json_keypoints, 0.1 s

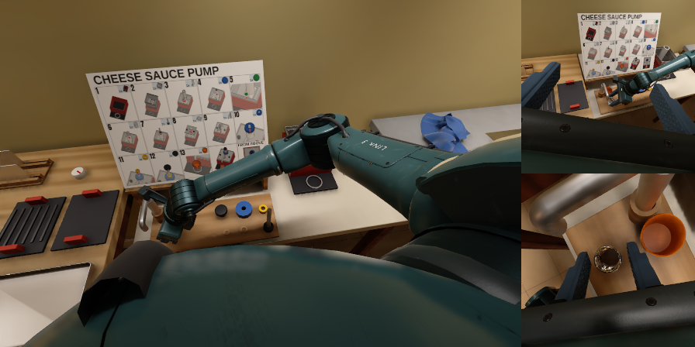R 440 85 57, 25 40 -88, 86 -52 0, 45. L 291 295 532, 72 -56 -40, -63 -78 -6, 110. Base. Head -25 52. Camera 97 -32 641, 56 -26 -79, -42 -91 0
{"right": {"points": [410.0, 36.3, 162.9, 411.9, 101.6, 57.1, 467.7, 67.9, 57.3]}, "left": {"points": [204.5, 362.0, 580.6, 250.6, 244.7, 528.4, 332.3, 345.5, 535.8]}, "base": [0.0, 0.0, 0.000], "head": [-0.437, 0.908]}

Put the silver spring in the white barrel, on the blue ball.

{"right": {"points": [410.1, 36.4, 162.8, 421.8, 95.8, 57.1, 457.9, 74.0, 57.2]}}
